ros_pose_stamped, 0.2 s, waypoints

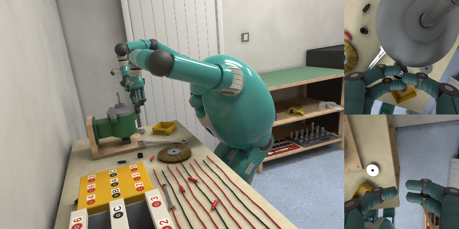R 463 -261 1014, -1 0 -100, -4 -100 0, 13, tips 0 -16 130, 12 14 131, -12 14 131. L 456 4 985, 11 0 -99, 34 -94 4, 0, tips 0 9 129, 12 -9 131, -12 0 127. Base. Camera 577 1176 1282, -23 -93 -29, -96 27 -12
right_pose: {position: {x: 0.4627, y: -0.2609, z: 1.0142}, orientation: {x: 1.000, y: -0.021, z: -0.005, w: 0.002}}
right_gripper: {position: 0.0131}
right_thumb: {thumb_x: 0.0000, thumb_y: -0.0158, thumb_z: 0.1296}
right_index: {index_x: 0.0115, index_y: 0.0144, index_z: 0.1305}
right_middle: {middle_x: -0.0115, middle_y: 0.0144, middle_z: 0.1306}
left_pose: {position: {x: 0.4558, y: 0.0043, z: 0.9852}, orientation: {x: 0.983, y: 0.174, z: 0.056, w: 0.011}}
left_gripper: {position: 0.0000}
left_thumb: {thumb_x: 0.0000, thumb_y: 0.0090, thumb_z: 0.1285}
left_index: {index_x: 0.0115, index_y: -0.0093, index_z: 0.1310}
left_middle: {middle_x: -0.0115, middle_y: 0.0000, middle_z: 0.1271}
base: {forward: 0.0000, left: 0.0000, turn_left: 0.000}

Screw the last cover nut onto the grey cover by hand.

right_pose: {position: {x: 0.4623, y: -0.2604, z: 1.0144}, orientation: {x: 1.000, y: -0.021, z: -0.005, w: 0.002}}
right_gripper: {position: 0.0133}
right_thumb: {thumb_x: 0.0000, thumb_y: -0.0151, thumb_z: 0.1288}
right_index: {index_x: 0.0115, index_y: 0.0147, index_z: 0.1307}
right_middle: {middle_x: -0.0115, middle_y: 0.0137, middle_z: 0.1306}
left_pose: {position: {x: 0.4529, y: 0.0085, z: 0.9842}, orientation: {x: 0.996, y: -0.066, z: 0.053, w: -0.002}}
left_thumb: {thumb_x: 0.0000, thumb_y: -0.0019, thumb_z: 0.1217}
left_index: {index_x: 0.0115, index_y: 0.0026, index_z: 0.1236}
left_middle: {middle_x: -0.0115, middle_y: 0.0033, middle_z: 0.1252}
base: {forward: -0.0001, left: 0.0001, turn_left: 0.000}
